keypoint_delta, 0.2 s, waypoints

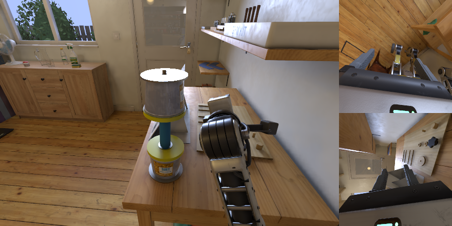R 161 220 408, 35 24 91, 27 90 -34, 45. L -306 198 89, 0 100 0, 92 0 40, 110. Base. Camera 476, 0 48 88, 100 0 0

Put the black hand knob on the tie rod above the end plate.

R537517525484526506502528483 L500500500 B500500500
